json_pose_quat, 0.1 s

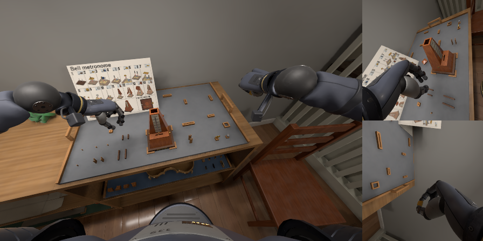R 538 -281 1097, 47 -53 -71, 75 66 0, 5, tips 16 32 124, 16 59 126, 7 45 64, -10 42 57, -22 42 52. L 428 252 1027, 0 0 -100, -80 60 0, 13, tips 15 -33 124, 24 -60 125, 6 -61 126, -10 -40 66, -22 -39 60. Base. Head 0 50. Camera 127 0 1410, 64 0 -77, 0 -100 0
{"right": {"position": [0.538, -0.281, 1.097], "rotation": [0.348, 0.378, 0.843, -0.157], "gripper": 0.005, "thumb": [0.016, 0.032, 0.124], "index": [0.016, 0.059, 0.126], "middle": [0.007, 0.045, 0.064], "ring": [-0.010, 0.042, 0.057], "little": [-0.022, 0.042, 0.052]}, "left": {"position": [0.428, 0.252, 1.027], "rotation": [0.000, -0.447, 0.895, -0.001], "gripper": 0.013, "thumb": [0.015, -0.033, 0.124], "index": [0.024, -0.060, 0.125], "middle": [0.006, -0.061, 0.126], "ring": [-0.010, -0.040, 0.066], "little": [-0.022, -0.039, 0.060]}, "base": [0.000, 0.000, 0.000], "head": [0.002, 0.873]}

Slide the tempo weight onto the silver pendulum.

{"right": {"position": [0.528, -0.231, 1.097], "rotation": [0.356, 0.320, 0.868, -0.128], "gripper": 0.000, "thumb": [0.016, 0.036, 0.123], "index": [0.017, 0.054, 0.124], "middle": [0.006, 0.044, 0.066], "ring": [-0.010, 0.042, 0.059], "little": [-0.021, 0.040, 0.054]}, "left": {"gripper": 0.012, "thumb": [0.014, -0.033, 0.124], "ring": [-0.010, -0.041, 0.065], "little": [-0.021, -0.039, 0.059]}, "head": [0.004, 0.872]}
